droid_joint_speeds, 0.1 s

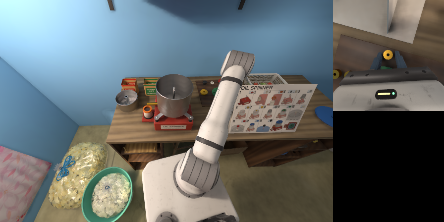R joints 40 56 73 -22 72 -37, 465 -439 26, -47 -7 -88, -14 99 -1, 37. Torso joints 505. Base. Camera -4 132 689, 59 -15 -80, -24 -97 0

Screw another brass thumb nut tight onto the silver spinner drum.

[0.00, 0.00, 0.00, 0.00, 0.00, 0.00, 0.82, 0.000, 0.000, 0.000, 0.00]
